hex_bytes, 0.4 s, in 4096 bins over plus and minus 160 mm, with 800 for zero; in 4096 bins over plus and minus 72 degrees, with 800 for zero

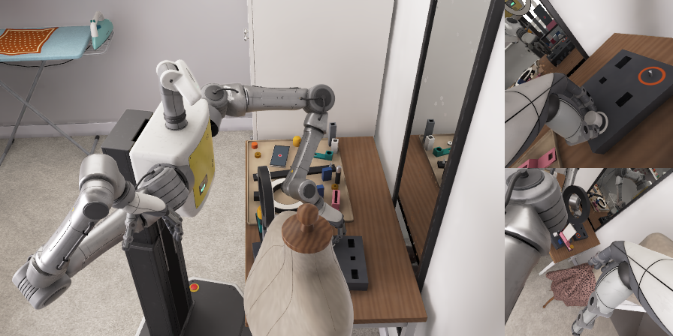R -281 945 844, -8 97 -21, 88 17 45, 104, tips 9 -10 133, 25 112 135, 7 113 135, -11 113 131. L 230 1443 1268, -1 100 0, -98 -1 22, 21, tips 15 -30 134, 26 -67 135, 7 -67 135, -11 -47 60. Base. Camera 1515, -2 65 76, 100 4 0

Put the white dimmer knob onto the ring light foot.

8008008008008008000008008008008008008008008008008008008007FA7FB852800800800F23800800800800800800800800800800800800800800800
